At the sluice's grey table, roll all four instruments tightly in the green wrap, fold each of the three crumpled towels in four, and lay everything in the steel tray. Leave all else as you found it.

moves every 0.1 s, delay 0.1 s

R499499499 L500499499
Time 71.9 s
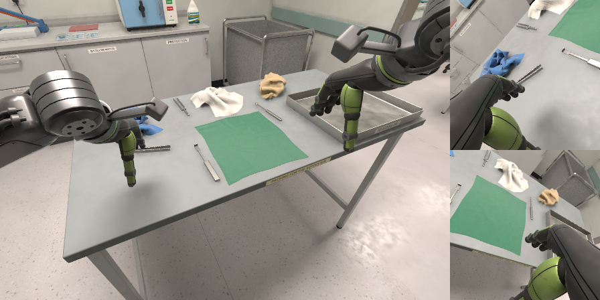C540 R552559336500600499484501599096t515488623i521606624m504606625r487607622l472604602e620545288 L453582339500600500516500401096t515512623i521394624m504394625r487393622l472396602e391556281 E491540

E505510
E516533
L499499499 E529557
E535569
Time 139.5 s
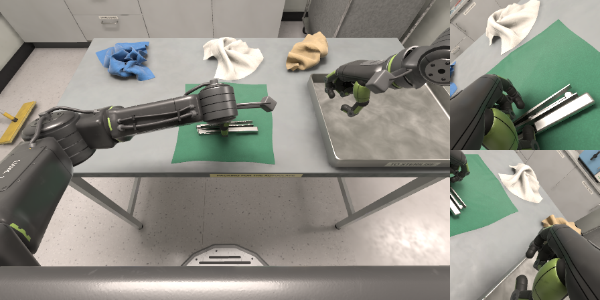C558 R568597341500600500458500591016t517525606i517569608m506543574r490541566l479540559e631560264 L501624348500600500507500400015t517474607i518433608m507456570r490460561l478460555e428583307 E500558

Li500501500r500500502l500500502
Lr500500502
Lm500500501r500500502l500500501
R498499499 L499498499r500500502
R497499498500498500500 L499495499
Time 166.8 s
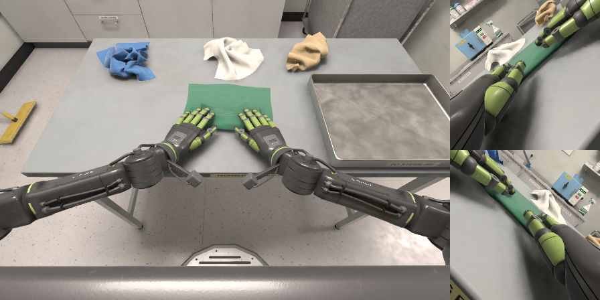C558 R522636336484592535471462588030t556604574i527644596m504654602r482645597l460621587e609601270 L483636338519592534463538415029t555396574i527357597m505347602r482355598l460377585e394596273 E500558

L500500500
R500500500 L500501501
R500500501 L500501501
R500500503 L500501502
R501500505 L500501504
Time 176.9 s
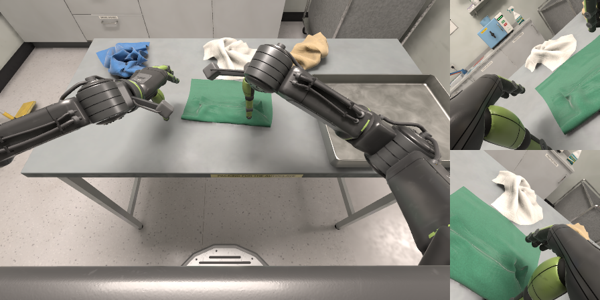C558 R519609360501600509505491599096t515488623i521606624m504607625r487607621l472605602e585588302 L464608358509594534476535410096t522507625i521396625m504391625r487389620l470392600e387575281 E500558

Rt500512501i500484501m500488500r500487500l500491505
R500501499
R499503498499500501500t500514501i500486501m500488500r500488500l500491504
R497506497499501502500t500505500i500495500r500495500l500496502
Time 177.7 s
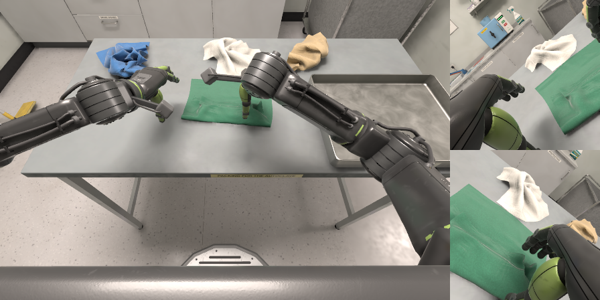C558 R516613358498600507507493600071t515504624i521588625m504591625r488589621l472592608e583590301 L464608358509594534476535410096t515512623i521394624m504393626r487393621l472395602e387575281 E500558

R496510497499500502500t500506500i500497500
R496510498t500497500i500501500
R498509498500501501500i500501500
R499508498
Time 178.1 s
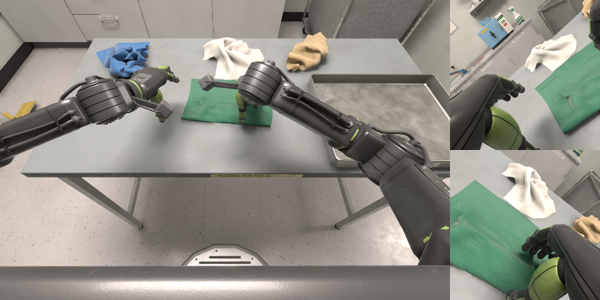C558 R514617358496600506507495600064t515508624i521586625m504588625r488589621l472591609e583592300 L464607358509594534476535410096t515512623i521394624m504393626r487393621l472395602e387575281 E500558

R500507499
R501507499
R501506499
R501506499
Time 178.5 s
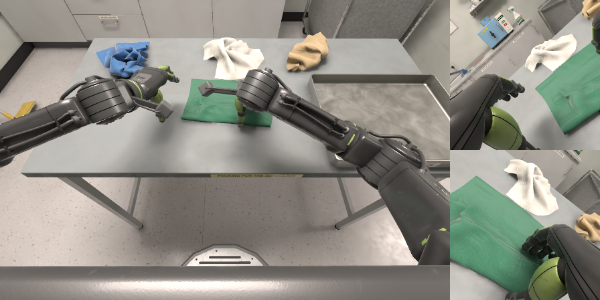C558 R514622357496600506508494600068t515505624i521588625m504588625r488589621l472591609e583594299 L464607358509594534476535410096t515512623i521394624m504393626r487393621l472395602e387575281 E500558

R501504499
R501502499
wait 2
R500501498t500505500i500495500m500495500r500495500l500495500
R500501497
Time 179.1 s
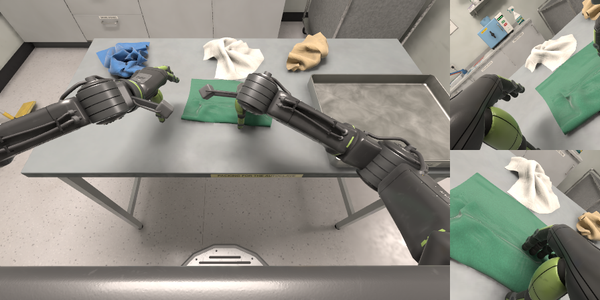C558 R514623357495600506508495600068t515505624i521588625m504588625r488589621l472591609e583595298 L464607358509594534476535410096t515512623i521394624m504393626r487393621l472395602e387575281 E500558

R500501496t500505500i500495500m500495500r500495500l500495500
R501501496t500505500i500495500m500495500r500495500l500495500
R501501497t500505500i500495500m500495500r500495500l500494500
R501501497t500505500i500495500m500495500r500495500l500495500
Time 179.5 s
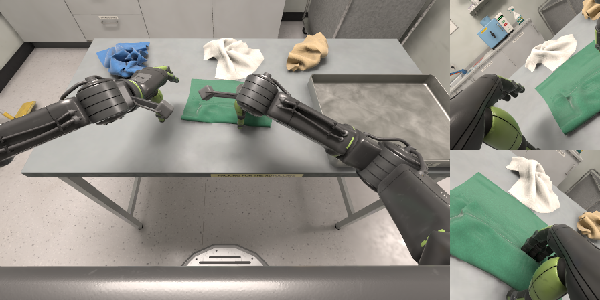C558 R514623356495600506508495600058t515509624i521582625m504582625r488583621l472584609e583595298 L464607358509594534476535410096t515512623i521394624m504393626r487393621l472395602e387575281 E500558

R501501496t500505500i500495500m500495500r500495500l500495500
R501501496t500505500i500495500m500495500r500495500l500494500
R501501496t500505500i500495500m500495500r500495500l500494500
R501501496t500505500i500495500m500495500r500495500l500495500
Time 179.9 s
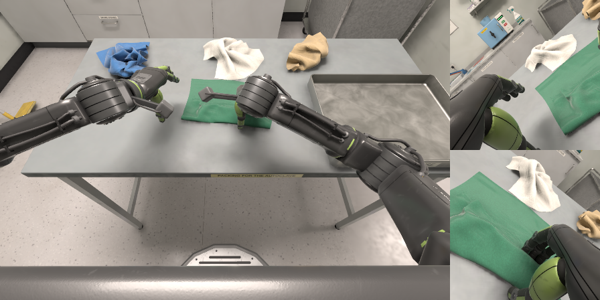C558 R514623355495600506508495600049t515513624i521577625m504576625r488577621l472576609e583595298 L464607358509594534476535410096t515512623i521394624m504393626r487393621l472395602e387575281 E500558

R501501496t500505500i500495500m500495500r500495500l500495500
R500501496t500505500i500494500m500495500r500495500l500495500
R500501496t500505500i500494500m500495500r500495500l500495500
R500501496t500505500i500494500m500495500r500495500l501495500
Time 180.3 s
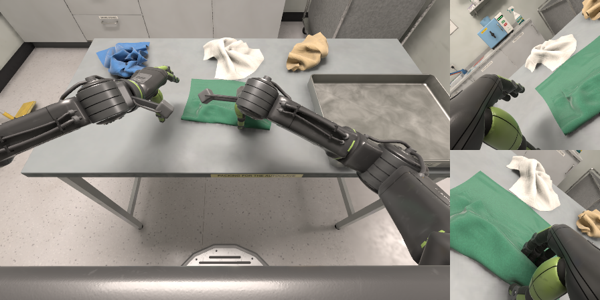C558 R514623354495600506508495600039t515517624i521572626m504570625r488571621l472570609e583596297 L464607358509594534476535410096t515512623i521394624m504393626r487393621l472395602e387575281 E500558

Rt500505500i500493499m500495500r500495500l501495500
Rt500505500i500492499m500495500r500495500l500495500
R501501498t500501500i500496499m500494500r500495500l500495500
Rm500493499r500495500l500495500
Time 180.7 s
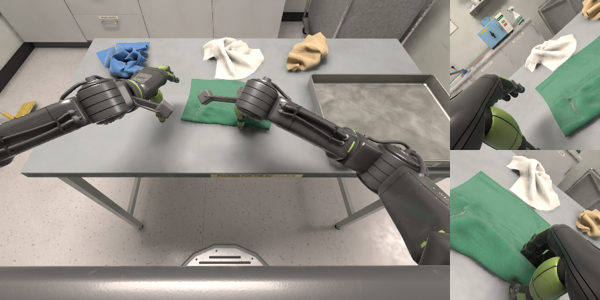C558 R514623354495600506508494599034t515519625i521569626m504566626r488564621l473563609e583596297 L464607358509594534476535410096t515512623i521394624m504393626r487393621l472395602e387575281 E500558

Rm500493499r500495500l500495500
Rt500508499i500495499m500497498r500497500l500501500
Rt500517497i500491498m500495497l500502500
Rt501525495i499488497m500493497
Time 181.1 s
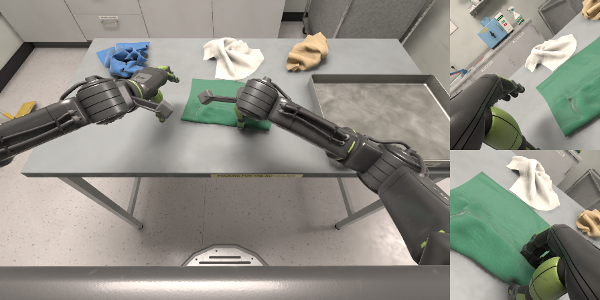C558 R514623354495600506508494599034t516517625i521568626m504564627r488559622l472558609e583596297 L464607358509594534476535410096t515512623i521394624m504393626r487393621l472395602e387575281 E500558

Rt501527494i499486496
Rm500492497
Rt501528493i500485496m501491497l500499500
R500501499499500500500t502533491i500482495m501490496
R500500499497500500500r500498500
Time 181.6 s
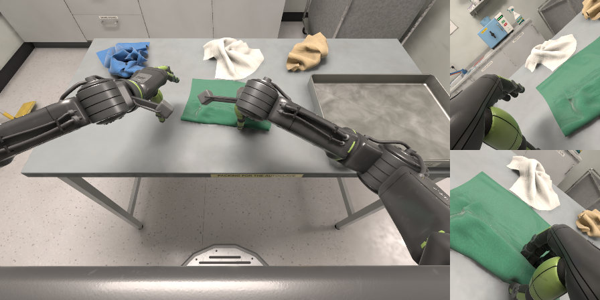C558 R514623354495600506508494599033t516518625i521568626m504564626r488560622l472561609e583596297 L464607358509594534476535410096t515512623i521394624m504393626r487393621l472395602e387575281 E500558

R500499500494499501500t502534490m500489496
R501498501491499501500i499481494r500497499l500499500
R501497501489500501500m500488496r500496499
R501497502488500501500t502535490l500499500
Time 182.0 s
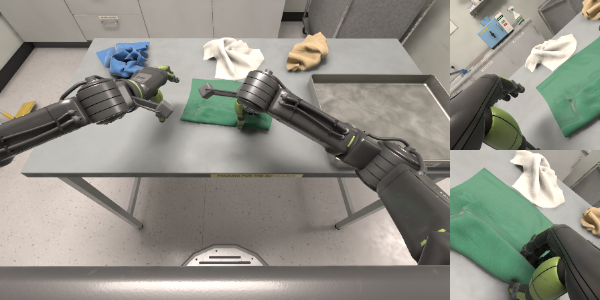C558 R514623354495600497508503600033t516518625i521567626m504564626r487560622l472560609e582595298 L464607358509594534476535410096t515512623i521394624m504393626r487393621l472395602e387575281 E500558

R501496502487500501500i499481494m501488496l500499500
R501496502486500502500t502536489i499481494l500499500
R501496503486500502500i500480494m501487496r501496499l500498500
R500497502486500501500i500480494e490489510
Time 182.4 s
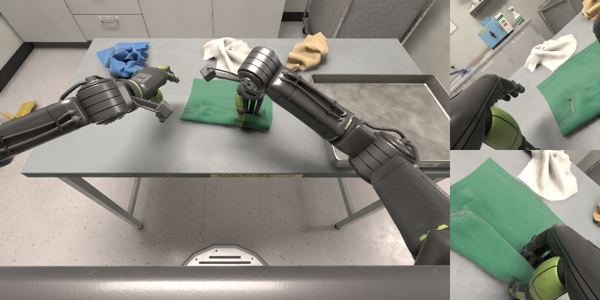C558 R514622354493597478508523597032t516518625i520567626m504563626r487559622l472558609e578592302 L464607358509594534476535410096t515512623i521394624m504393626r487393621l472395602e387575281 E500558

R500497502487500501500t502537489
R501497502487500501500i499479494m501487495r500495499l501499500
R501496502486500501500r500495498l501499500
R501497502486500502500t501536489m501487495l500498500e488486510
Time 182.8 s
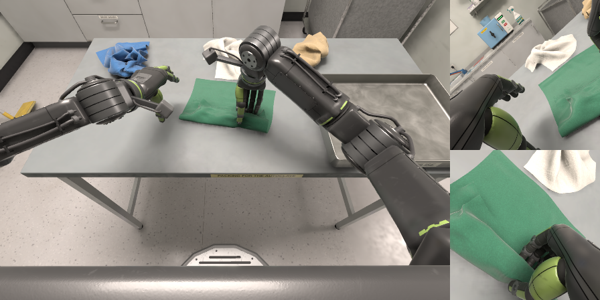C558 R514621355492590458507542590029t517520625i521565626m504562627r487558623l472557609e574587305 L464607358509594534476535410096t515512623i521394624m504393626r487393621l472395602e387575281 E500558

R501498502486500502500i499479493r501494498e491483510
R501498502487500501500m500486495r501495498e491480511
R501498502488500501500e491480510
R501498502490500501500t500537488r501495498
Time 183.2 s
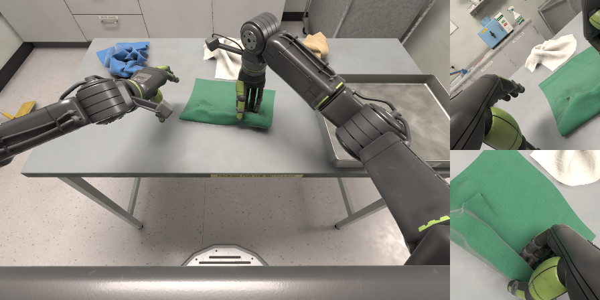C558 R514620355490579440506561579028t518520625i521565626m504561627r487557622l472555609e569581310 L464607358509594534476535410096t515512623i521394624m504393626r487393621l472395602e387575281 E500558

R501498501492500501500i499479493l500499500e492487505
R501498500495501501500
hold
R501499499499500500500m501486494
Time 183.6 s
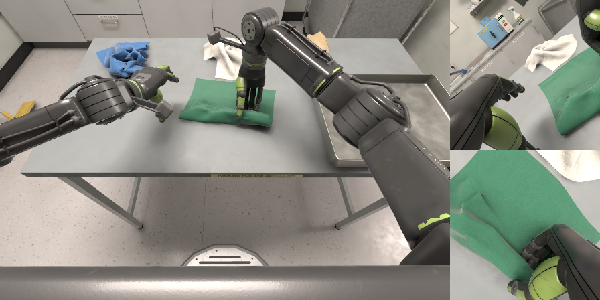C558 R514620356489571431506570571028t518520625i520565627m504561627r488556622l472554609e566575312 L464607358509594534476535410096t515512623i521394624m504393626r487393621l472395602e387575281 E500558

hold
Ri500479493
Lt500494501i500503501m500504499r500504500l500503502
L503500500499499500500t500484501i500512501m500513499r500512500l500509505
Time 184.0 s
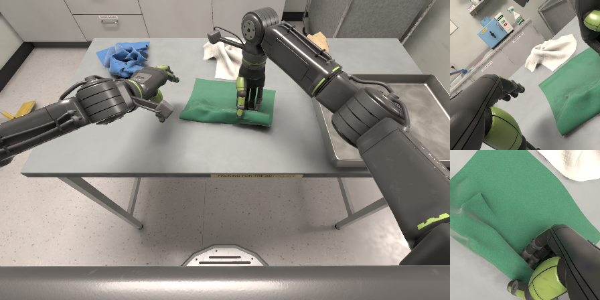C558 R514620356489571430506571571028t518520625i520564627m504561627r488556622l472554609e566575312 L464607358509594534476535410096t515512623i521394624m504393626r487393621l472395602e387575281 E500558

Rt500538488 L506502500t500485501m500512500r500512500
L511505501499498499500t500489500i500511500m500513500r500512500l500509504
L516508501498496499500t500496500i500503500m500506501r500505500l500504502
L521510501497495499500i500504500m500505500r500505500l500503501
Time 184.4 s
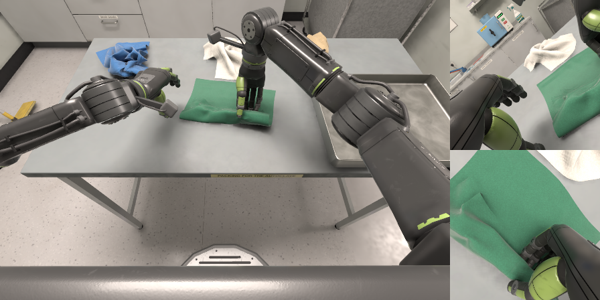C558 R514620356489571430506570571028t518520625i520564627m504561627r488556622l472554609e566575312 L466609358509594533478534409074t515496624i521407625m504406625r487406622l472405607e389577283 E500558

L523512502497495499500t500496500i500502500m500501500l500503501
L524511501497496499500t499500500i500501500m500502500
R501498498 L524509501497497499500t500501500i500501500m500501500
L524507500498498499500t500502500e521507514
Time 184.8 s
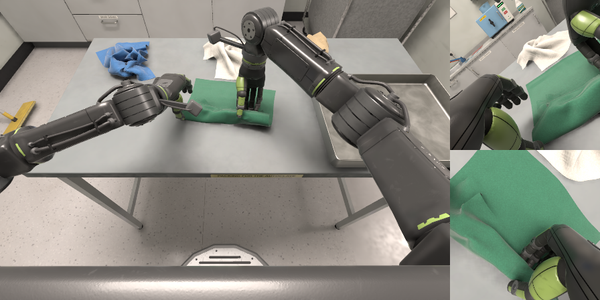C558 R514620356489571430506570571028t518520625i520564627m504561627r488556622l472554609e566575312 L475614359509595529485530406067t515493624i521411626m504411625r487411622l472409608e398583289 E500558

L524505499498499500500
L523503498498500500500
L522504498497500500500
L518504498497500501500
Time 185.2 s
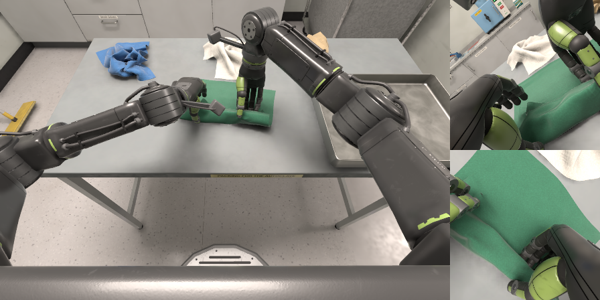C558 R514620355489571430506570571028t518520625i520564627m504561627r488556622l472554609e566575312 L486617359509596525486526404068t515495624i521411626m504412625r487411622l472409609e407586295 E500558

L515504499498500501500
L512505499498500500500
L509505499497500500500
L506505499497500500500
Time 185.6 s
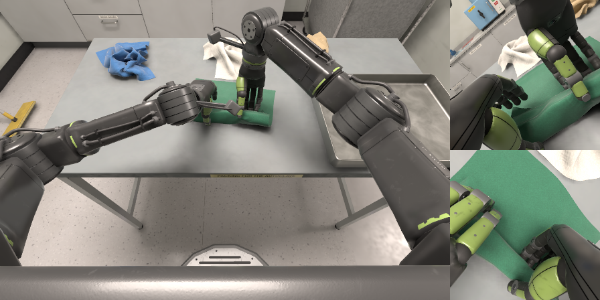C558 R514620355489571430506571571028t518520625i520564627m504561627r488556622l472554609e566575312 L492620359508597521486522403068t515495624i521411626m504412625r487411622l472409609e413587298 E500558

L505504499497500500500
L504503499
L502501499499500501500
L501501499
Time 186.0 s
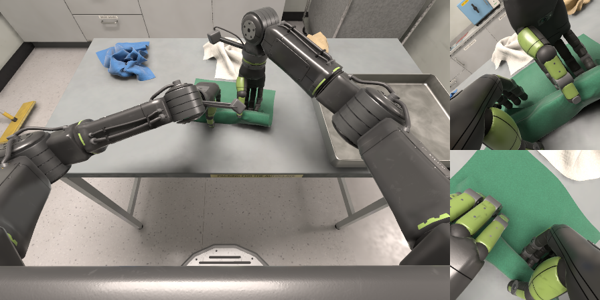C558 R514620355489571430506570571028t518520625i520564627m504561627r488556622l472554609e566575312 L494622359508598517487518403068t514495624i521411626m504412625r487411622l472409609e416588299 E500558

L501501499500500500500
hold
Lt502500500
Lt502496500i500503500m500504500r500504500l500503501
Lt501495500i500504500m500505500r500505500l500507501
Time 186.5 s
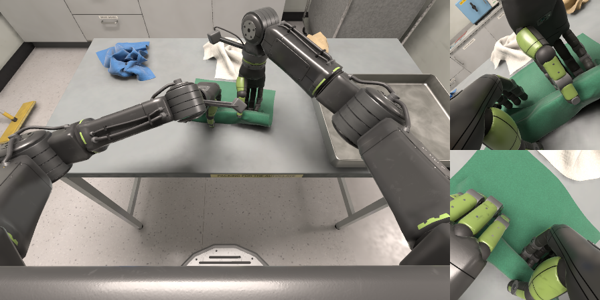C558 R514620356489571430506570571028t518520625i520564627m504561627r488556622l472554609e566575312 L495622359508598516486517402068t514495624i521411626m504412625r487411622l472409609e416588299 E500558

L500501498t501495500i500504500m500505500r500505500
Lt501495500i500504500m500505500r500505500l500504500
Lt501495500i500505500m500505500r500505500l500503499
Lt500495500m500505500r500505500l500503500
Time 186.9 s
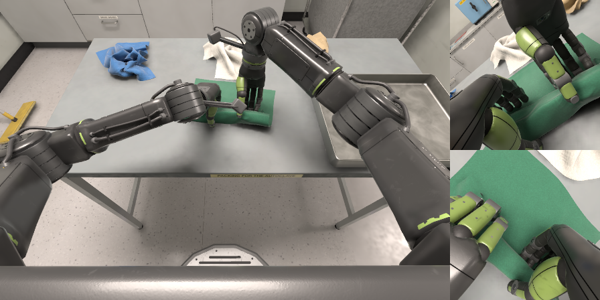C558 R514620356489571430506570571028t518520625i520564627m504561627r488556622l472554609e566575312 L495622358508598516486517402058t515491624i521417626m504418625r487418622l472417610e416588299 E500558

Lt500495500i500505500m500505500r500505500l500504500
Lt500495500i500505500m500505500r500505500l500505500
Lt500495500i500505500m500505500r500505500
Lt500495500i500505500m500505500r500505500l500504500
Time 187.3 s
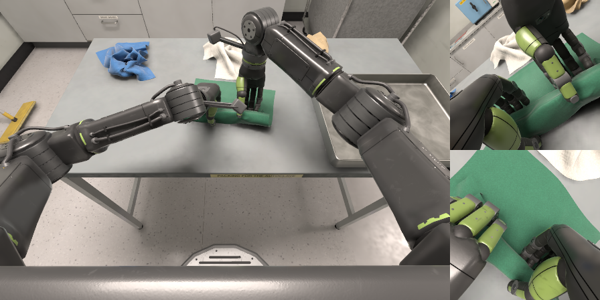C558 R514620356489571430506570571028t518520625i520564627m504561627r488556622l472554609e566575312 L495622358508598516486517402047t515486624i521423626m504424625r487424622l472422609e416588299 E500558

Lt500496500i500506500m500505500r500505500l500505500
Lt500496500i500506500m500505500r500505500l500505500
Lt500496500i500506500m500505500r500505500l500505500
Lt500495500i500506500m500505500r500505500l500505500
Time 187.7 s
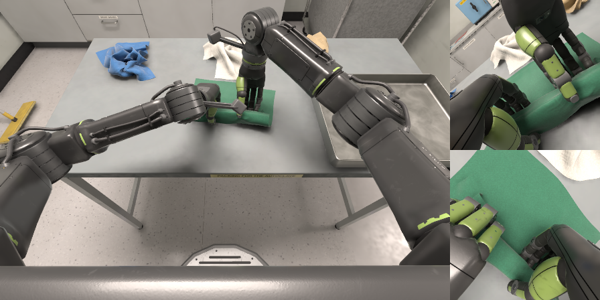C558 R514620355489571430506570571028t518520625i520564627m504561627r488556622l472554609e566575312 L494622358508598517486517402037t515482624i521430626m504430626r487430622l472428609e416588299 E500558

Li500506500m500506500r500505500l501505500
Lt500499500i500507499m500506499r500505500l501505500
Li500508499m500507499r500505500l500505500
Li500508499m500507499r500505500l500505500
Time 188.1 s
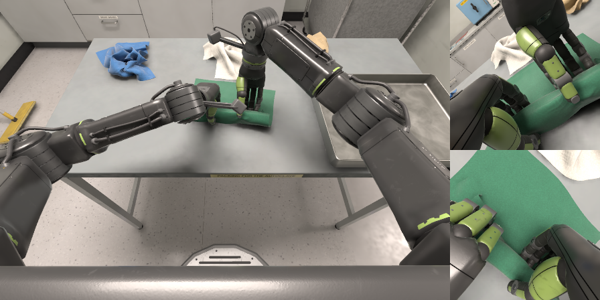C558 R514620355489571430506571571028t518520625i520564627m504561627r488556622l472554609e566575312 L494622359508598517486518403035t515483625i521433626m504433626r487436622l473434609e416588299 E500558

Lm500507499r500505500l500505500
Li500502499m500507499r500505500l500505500
Lt500492500i500505499m500503499
Ri500479493l501499500 Lt500487498i500506498m500503498
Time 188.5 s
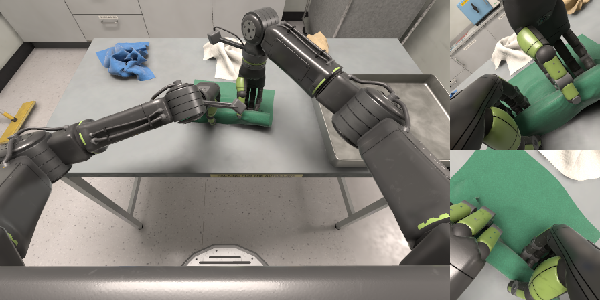C558 R514620355489571430506571571028t518519625i520564627m504561627r488557622l472554609e566575312 L494622359508598517487518403033t515485625i521437626m504437626r487442622l472440609e416588299 E500558

Ll500501500
Li500507498m500504498r500503499l500501500
Rm501486494 L500502498i500506499
Lm500503500
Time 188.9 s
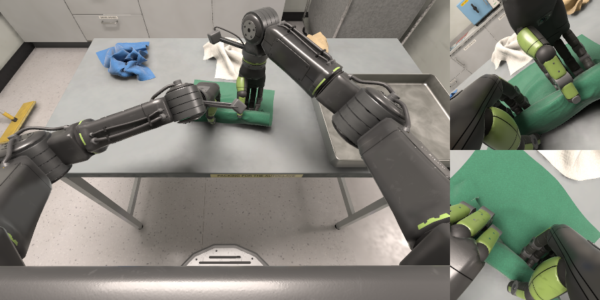C558 R514620356489571430506570571028t518519625i521564627m504561627r488557622l473553609e566575312 L494622359508598517486518403030t515483624i521437625m504438625r487442622l472442609e416588299 E500558

L500502497
hold
L500503497t501489499i500507498l500501500
L500504497m500503499
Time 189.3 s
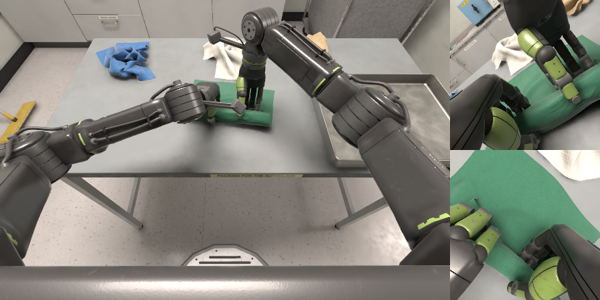C558 R514620356489571430506570571028t518519625i521564627m504561627r488557622l473553609e566575312 L494621358508598517486518403028t515481624i521438626m504438626r487443622l472442609e416588299 E500558

L500504496r500503500
Lm500504499l500501500
hold
Rt501539487 L500505496t500490499r501503499
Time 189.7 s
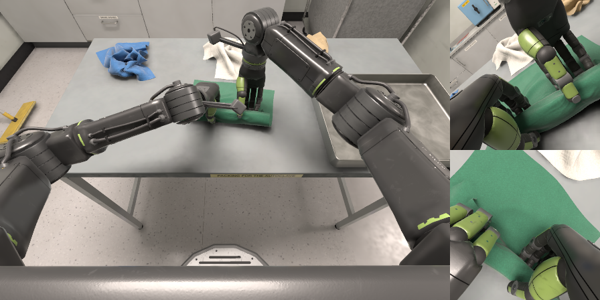C558 R514620356489571430506570571029t518519625i521564627m504561627r488556622l473553609e566575312 L494621358508598518486519403026t515480624i521438626m504439626r487443623l472444609e415588299 E500558

Li500507499r501504499
Ll501501500
Li500508499m501505499
Lt501490498i500508498l500502500
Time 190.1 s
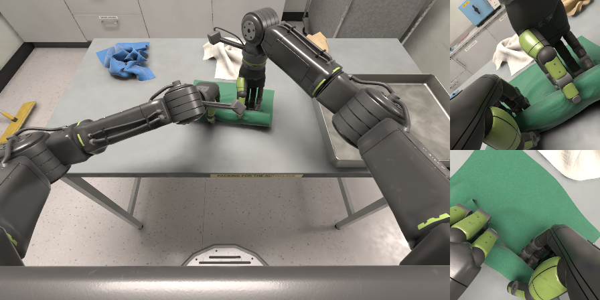C558 R514620356489571430506570571029t518519625i521564627m504561627r488556622l473553609e566575312 L494621358508598518486519403025t515479625i521438626m504440626r487443623l472444609e415588299 E500558

Lt501490498i500508498m500505499
Ri499479492 Li500508498
Lt501490499
hold
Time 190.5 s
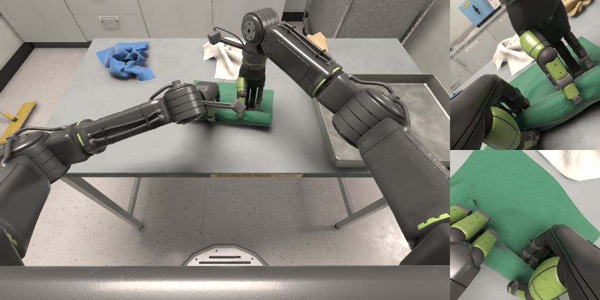C558 R514620356489571430506570571029t518519625i521564627m504561627r488556622l473553609e566575312 L494620358508598518486519403021t515477624i521440626m504441626r487444622l472446609e415588299 E500558

Ll501501500
Li499508498m500504499
Lt501490498i499509498m500505499l500502500
hold
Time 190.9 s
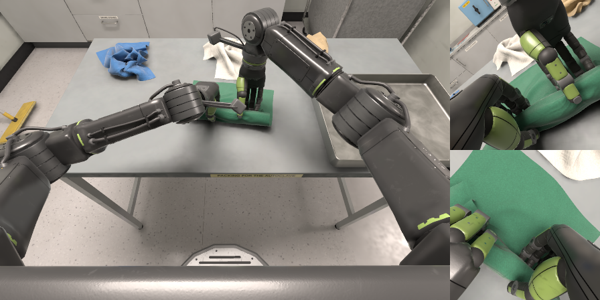C558 R514620356489571431506570571029t518519625i521564627m504561627r488556622l473553609e566575312 L494620358508598518486519403020t515476625i521441626m504442626r487444622l473447609e415588299 E500558

Rt500538489i499481493m501487495r500497498l499501500 Lm501505498l500502500
R499497500t499524494i500492496m500498497r500505500l498509502e500494502 L500507497r500502499
R499496500t498505499i500508499m500512499r500512500l498521501e501492503 L500507498i500508498
R500496500t497495499i500515499m500516498r501517500l501525500e502493502 L501506498m500504499e500499501
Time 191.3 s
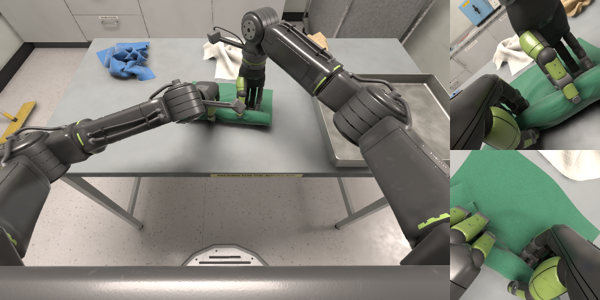C558 R514619356489571430506570571029t517520625i521565626m504563627r487559622l471558610e566574313 L494620358508598518487519403017t515475624i521442626m504444625r487446622l472449609e415588299 E500558

R500497500t498492499i500514499m500517498l502519499e501494501 L501505499t500491499
R501497500t499491499m500510499r500511500l501510499
R501497499t500497500i500503500m500504500r499507500l500504499 L499504499t501490499i500507498m500504499l500501500
R501498499 L499503499t501489498
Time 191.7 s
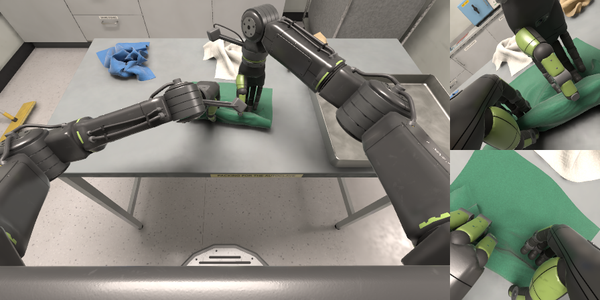C558 R513618356489571430506571571051t515514624i521580625m504580625r488576622l472581610e567572313 L495620358508598517486518403016t515475625i521444626m504444626r487447621l472449609e415587300 E500558

R501497499i500499500
Lt501489498i499507498m500505499l500501500
hold
Ll500501500
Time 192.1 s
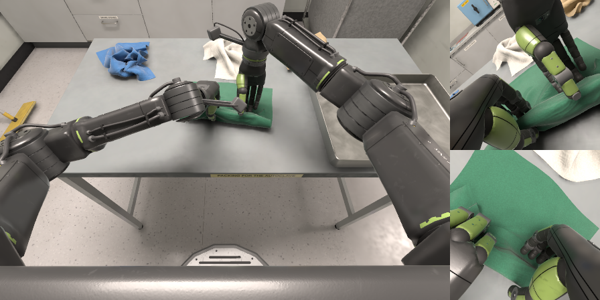C558 R514617356489571430506571570051t515514624i521579625m504580625r487579622l472582609e567572313 L494620358508598517486518403014t515474625i521445626m504445626r487447621l472450609e415587300 E500558

Lt501488498i500507498
R501499500t500492500i500508500m500507500r500509500l501508500 Lm501505498
R502498501501501500500 Li500507498
R504496503501502501500m500506500 Lm500506498
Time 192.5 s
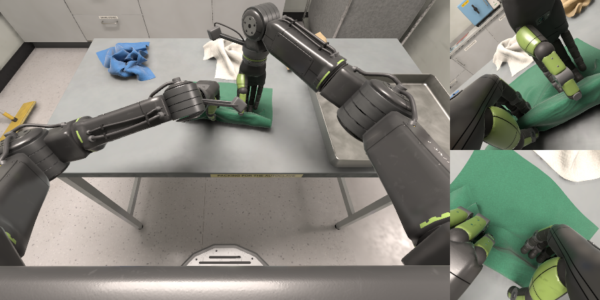C558 R514617356489571430506571571058t515511625i521583625m504583625r487584622l472587610e567572313 L494620358508598517486518403013t515474625i521446626m504445626r487447621l472451609e415587300 E500558

R508493505502503501500l500501500 Li499507498
R511490506503504502500 Lt501487497
R515488507505505503500 Li499508498
R520488507506506504500 Lm501506498
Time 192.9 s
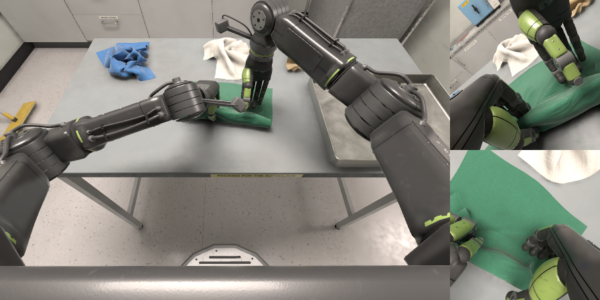C558 R517614359484573434508568573066t515506624i521587625m504587625r487588622l472590609e570571313 L495619358508598517486518403013t515474625i521447627m503446626r487447621l472451609e415587300 E500558

R526488504508507505500
R530489502510506506500
R533489500512506506500
R534490498513506507500 Lt501486497
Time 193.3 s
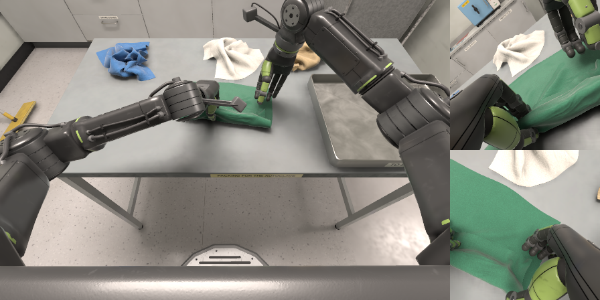C558 R528610361472579446510558581066t515506624i521587625m504587625r487588622l472590609e584572309 L494619358508598517486518403012t514475625i521448626m504447626r487447621l472451609e415587300 E500558

R532491497513506507500 L500505499497500501500
R528493497513505505500 L499505499495500501500
R520495496513503503500 L499505500493500501500
R511497495514502500500e524502480 L499505500490500501500
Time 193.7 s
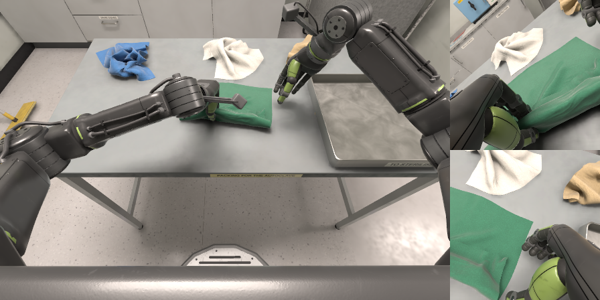C558 R541607361461586466513542590066t515506624i521587625m504587625r487588622l472590609e601576298 L494619358507599513486514402012t514475625i521449626m504447626r487447621l472451609e415586301 E500558

R503500494515501497500 L499505500488500502500
R498502493515500496500 L499504501487500502500i500506498
R496503492515500495500 L500504501486500502500
R495503492515500495500 L500504501486500502500
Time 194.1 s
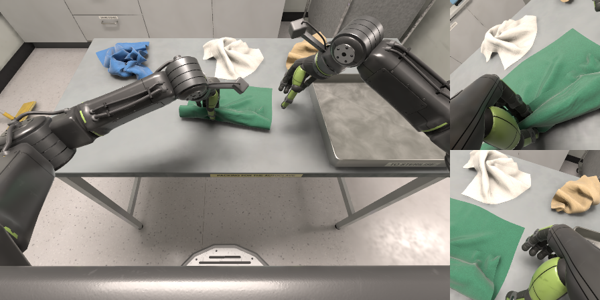C558 R542608359464592486515520597066t515506624i521587625m504587625r487588622l472590609e610577291 L494619359505600496486497401011t514475625i521449626m504448626r487447621l472451609e419583304 E500558

R494503492515500495500 L499503500486500502500
R495503492516500495500 L499503500486500502500t501485497m500505498
R495503492516500495500 L499502500486500502500
R495503492514499495500 L500501501486500502500t501485497
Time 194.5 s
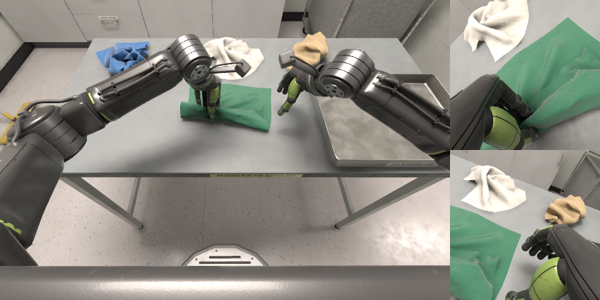C558 R541609357470595506515498599066t515506624i521587625m504587625r487588622l472590609e613580285 L494620359502598478486479403011t514475625i522450626m504448626r487447621l472451609e424580307 E500558

R495503493513499495500 L500501501486500502500i499506498
R496502494511500496500 L500501501487500502500t501485497
R496502495507500497500 L499501501487500502500
R497500497504500498500 L499500501487500502500m500504499
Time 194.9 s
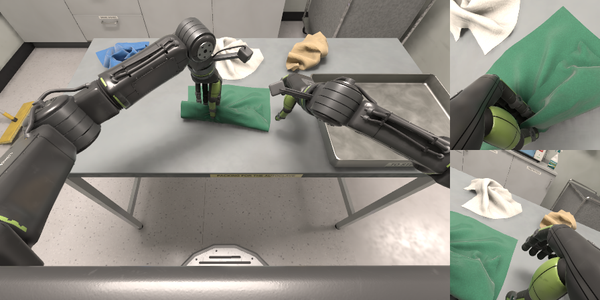C558 R539611355477594526514477596066t515506624i521587625m504587625r487588622l472590609e614584281 L494620359499590456488457411009t515474625i521450625m504450626r487447621l472451609e431577310 E500558

R498499498 L500500501487500502500t501488497i499505498
R499499499501500500500 L500501501487500502500t501488497i499505498m500503499
L500500501487500502500t501487497i499506498
R500499499 L500500500488500501500t501487497i500506498m501503499
